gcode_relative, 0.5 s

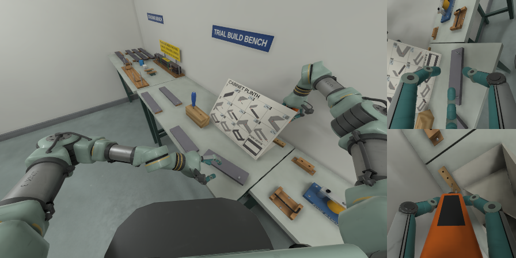R 597 -528 173, 2 -4 -100, 50 87 -3, 36, tips 0 -29 145, 27 14 145, -15 11 145. L 359 -103 140, 12 -82 -56, -89 16 -42, 49, tips 0 33 146, 29 -16 147, -28 -16 146. Base. Camera 108 -7 621, 70 -5 -71, -7 -100 0

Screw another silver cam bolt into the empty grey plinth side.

T1 G91 G1 X-0.3 Y-0.3 Z-0.6 A0.0 B0.0 C0.0 S21.2
T2 G91 G1 X0.0 Y-0.2 Z0.0 A0.0 B0.0 C0.0 S49.8
